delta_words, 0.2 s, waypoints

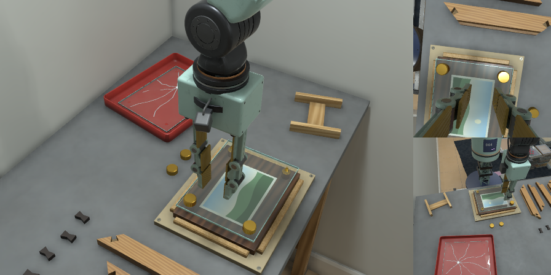R 37 705 649, 1 100 -1, -86 2 51, 44. Camera 808, 2 68 74, 100 -2 0

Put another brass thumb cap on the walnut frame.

R left 28 down 1 away 34 ccw 19 tipleft 1
